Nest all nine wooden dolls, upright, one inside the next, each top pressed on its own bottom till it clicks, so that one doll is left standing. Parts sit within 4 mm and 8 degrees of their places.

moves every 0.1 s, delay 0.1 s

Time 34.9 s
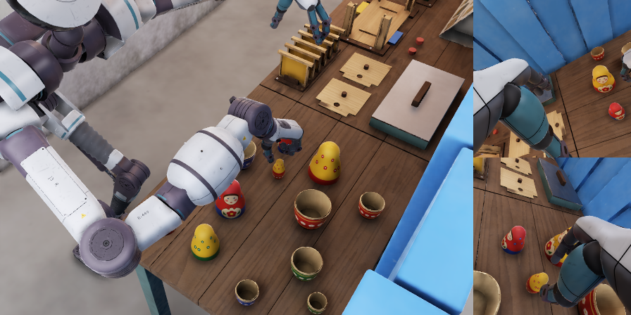C550 R536756468500600501593499537027t521525653i522591655m509553592e435724373 L548698534500600500413500550119t521513652i530370654m506370654e496715632

hold
hold
hold
R500513500t500503500i500496500e498503500
R500525500t500504500i501494500
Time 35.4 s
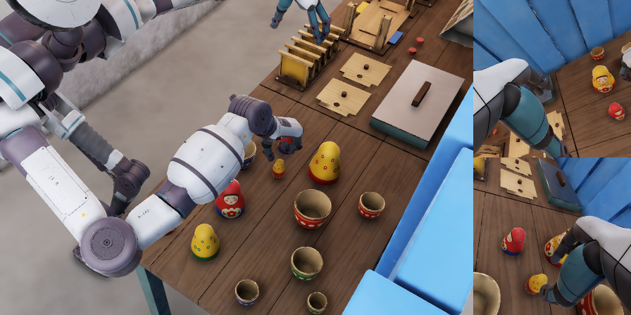C550 R536755468500600501593499537027t521525653i522591655m509554593e436724374 L548699533500600500413500550119t521513652i530370654m506370654e496715632

R500529499t500504500i501494500
R500523500t500504500i501494500
R500513500t500503500i500494500
R500505500t500503500i500494500
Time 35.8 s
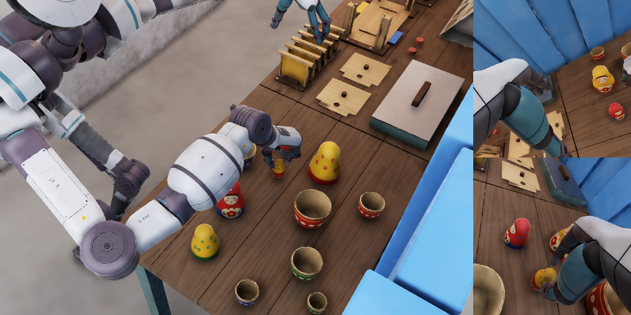C550 R536765468500600501593500537019t521530653i523584655m509554593e434728374 L548699533500600500413500550119t521513652i530370654m506370654e496714632

Rt500504500i501494500
Rt500504500i501494500
Rt500501500i500499500
Rt500502500i500496499m500500499
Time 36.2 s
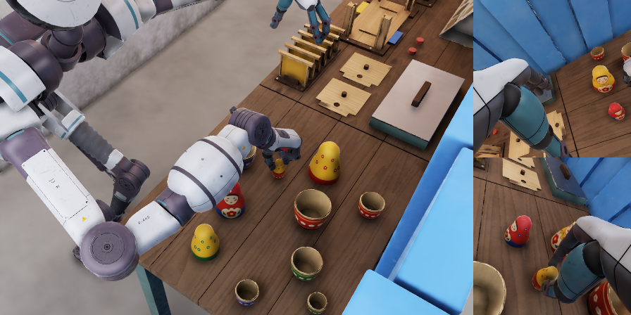C550 R536766468500600501593499537013t522533653i524578656m509554593e434729374 L548698533500600500413500550119t521513652i530370654m506370654e496714632

Rt500505499i500494498m500499496
hold
Rt500507499i501494499m500500496
Rm500500496
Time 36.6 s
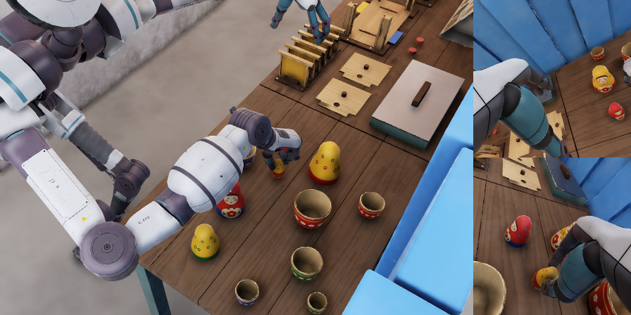C550 R536766468500600501593499537012t521533653i524576655m509554589e434729374 L548699533500600500413500550119t521513652i530370654m506370654e496714632

Rm500500496
Ri501493498m500500496
R500499500
R500490499m500501497
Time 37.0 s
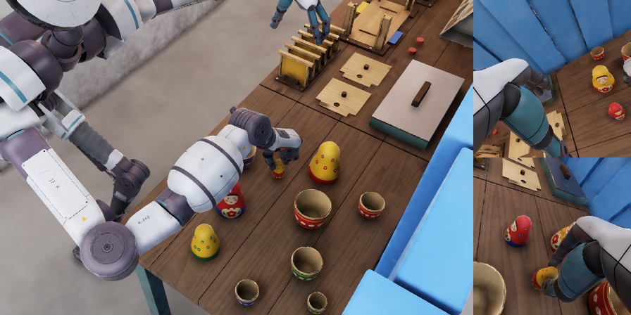C550 R536766468500600501593499537011t521534654i524576655m509554584e434729374 L548698533500600500413500550119t521513652i530370654m506370654e496714632

R500479495
R499471479e494481488
R498469462e485479480
R498473449e478482476
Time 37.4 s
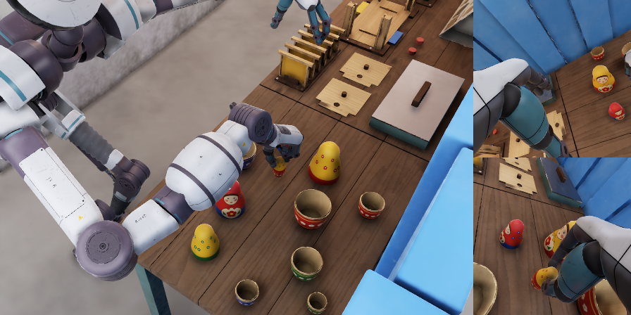C550 R536758462500600500593499537012t521534654i524576655m509555582e433725372 L548699534500600500413500550119t521513652i530370654m506370654e496714632

R498478445e475487477
R499482443e475489479
R499484443e475490481
R500487442e477491483
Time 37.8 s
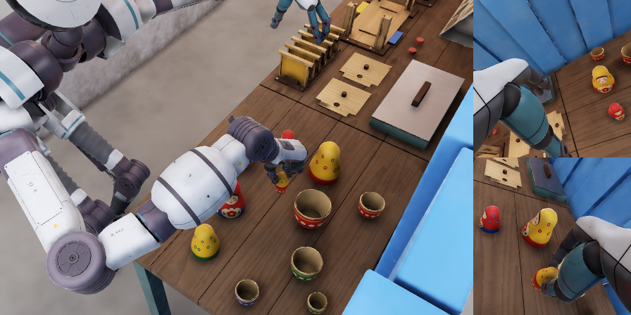C550 R536749440500600501593499537012t521534654i524576655m509555582e423719362 L548699533500600500413500550119t521513652i530370654m506370654e496715632

R502488442e480491486
R505490442e484492489
R508491442t502506499i501494499e488493492
R511494443e491495494
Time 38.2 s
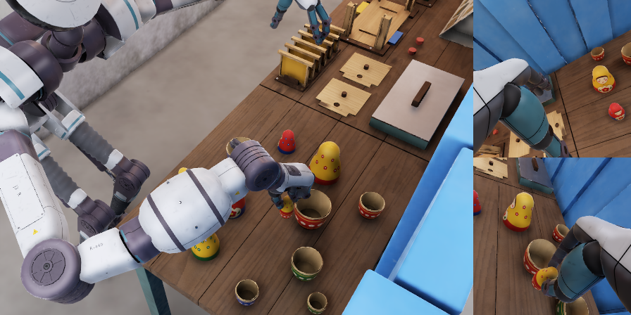C550 R537744416500600501593500538012t521534654i524576655m509555582e414716356 L548698533500600500413500550119t521513652i530370654m506370654e496715632

R513495443e496496497
R515497444e500495499
R517499444e503495501
R519502444e508496504
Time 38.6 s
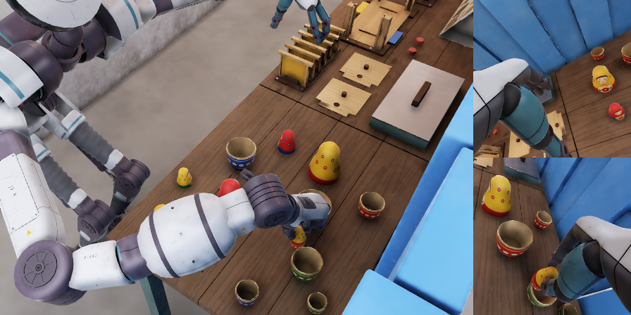C550 R543743392500600501593500538012t522533654i524576656m509555582e412714354 L548698533500600500413500550119t521513652i530370654m506370654e496715632

R519505446e511497506
R518510450e512499507
R515515456e512502507
R511519470e509505506
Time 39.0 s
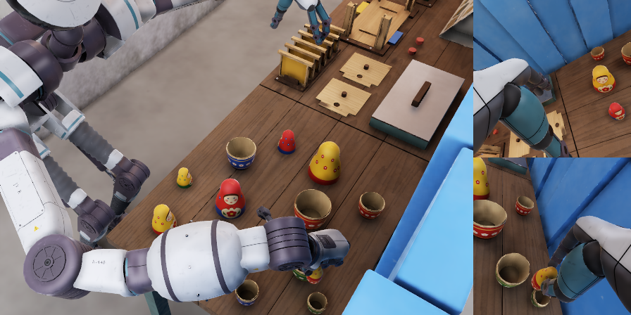C550 R550746370499600502593500538012t522533654i524576656m509555582e416712357 L548699533500600500413500550119t521513652i530370654m506370654e496714632

R506519483e504507504
R503512494e500505502
R501504499e499501500
hold
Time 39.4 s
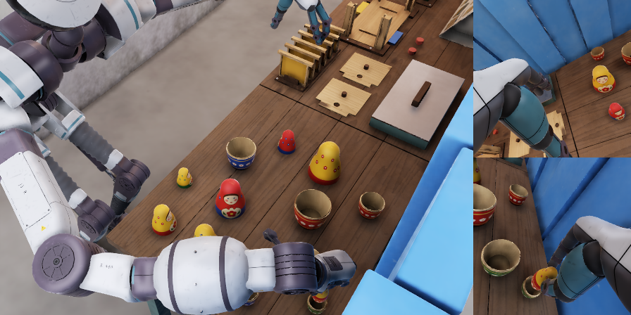C550 R553752364499600501593500538012t522533654i524576656m509555582e419715359 L548699533500600500413500550119t521513652i530370654m506370654e496715632

hold
hold
R500513500
R500525500
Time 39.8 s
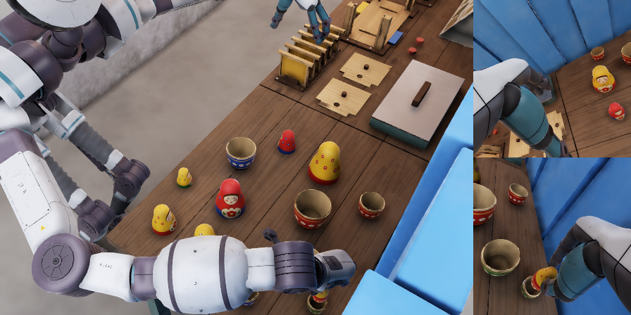C550 R553752364500600501593500538012t522533654i524576656m509555582e419714359 L548698533500600500413500550119t521513652i530370654m506370654e496715632

R500530499500500501500
R501525499
R501518500
R500513501
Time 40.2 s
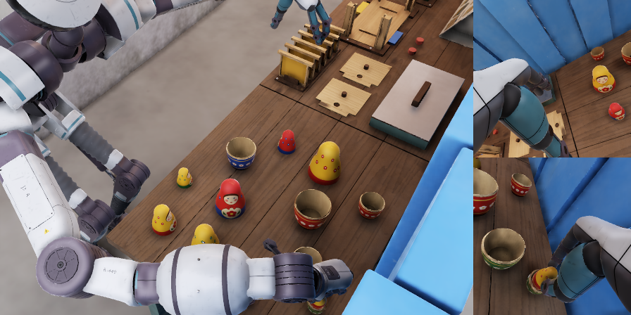C550 R553763364499600501593501538012t522533654i524576656m509555582e419719360 L548699533500600500413500550119t521513652i530370654m506370654e496715632

R500507500
R499505500
hold
hold
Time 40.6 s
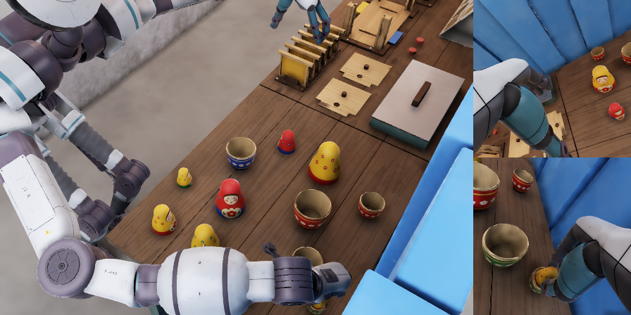C550 R553766364499600501593501538012t522533654i524576656m509555582e419721360 L548698533500600500413500550119t521513652i530370654m506370654e496715632

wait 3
R500501500t500503499i500497499
Rt500500501i500499500
Rt500499500i500501500
hold
Rt500499500i500501500
R500499500t500499500i500501500
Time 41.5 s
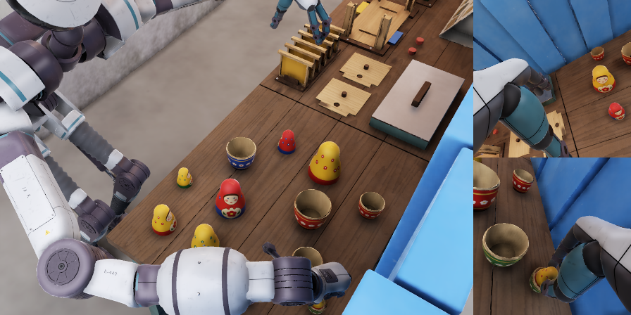C550 R553766364499600501593501538014t522532654i524578656m509555582e419722360 L548699533500600500413500550119t521513652i530370654m506370654e496715632

R500497500t500495500i499505500m500500501
R500494500t500493499i499510499m500500503
R497490504500499500500t500492499i499512499
R491486510500497500500t500491499i499511499m500498506e492493493
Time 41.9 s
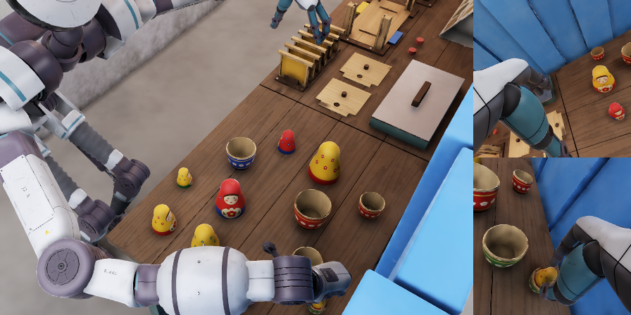C550 R552765364499600501593501538023t522526653i523585655m509555584e419721360 L548699533500600500413500550119t521513652i530370654m506370654e496715632

R481480522500495500500t500494500i499507500m500500507e482492488
R472476533501494500500t500498500m500500507
R466476539501493500500t500501500
R464479541501493500500t500502500
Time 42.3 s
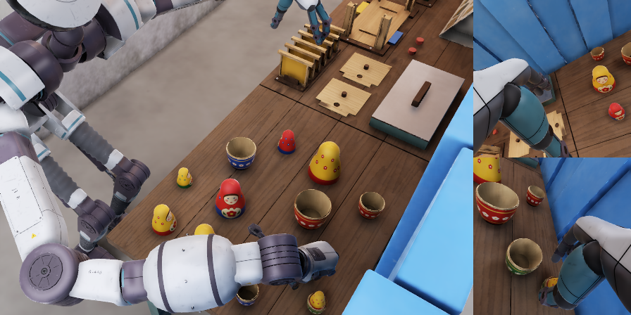C550 R544756374499600500590500544034t522520653i522594655m509554592e412719356 L548698533500600500413500550119t521513652i530370654m506370654e496715632

R464482542501493501500e475496488
R464483542501493501500
R463485542501492501500
R462487543501492501500
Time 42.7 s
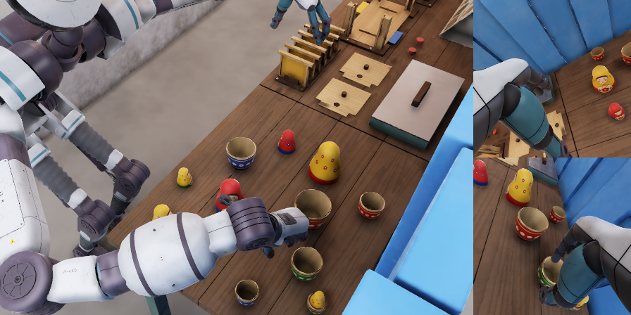C550 R529748391500600500585500553033t522521653i522594655m509554593e402718350 L548699533500600500413500550119t521513652i530370654m506370654e496715632

R462490544501492501500e484498494
R462492544501493501500e484498494
R462495544501493501500e486500495
R462498544501493501500e489502497
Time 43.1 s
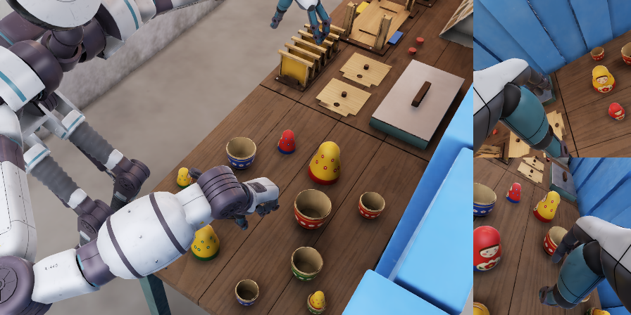C550 R513744409500600500579500561033t522521653i522594655m509554593e394717347 L548699533500600500413500550119t521513652i530370654m506370654e496714632

R462501544501492501500e490503498
R462503544501492501500e491504498
R462506544501492501500e493505499
R462509544501493501500e495506500
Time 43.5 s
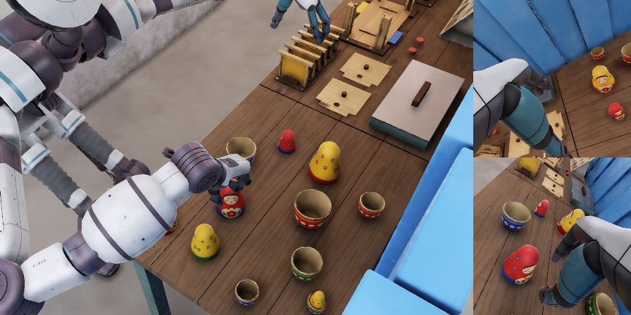C550 R497745427500600500572500569033t522521653i522594655m509554593e389718346 L548699533500600500413500550119t521513652i530370654m506370654e496715632

R463511544501493501500e496508501
R463514544501493501500e498509502
R463515543501493501500
R463516542501493501500
